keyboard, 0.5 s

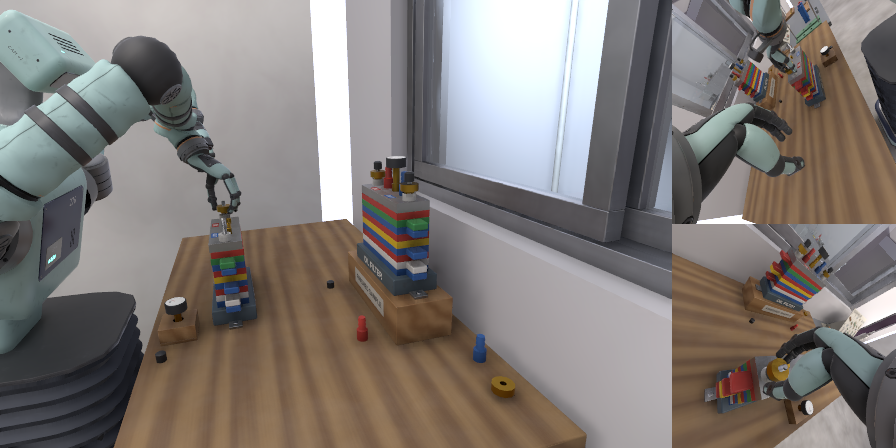R -248 197 835, 1 100 0, 85 0 -53, 38, tips 12 14 105, 21 63 105, 6 65 106. L -364 139 1083, 0 100 0, -70 0 71, 34, tips 13 -16 104, 20 -62 105, 5 -63 105. Base. Camera 1180, -1 28 96, 100 5 0

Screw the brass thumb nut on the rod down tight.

R> f1 q55 index -1 0 0 middle 0 -1 0
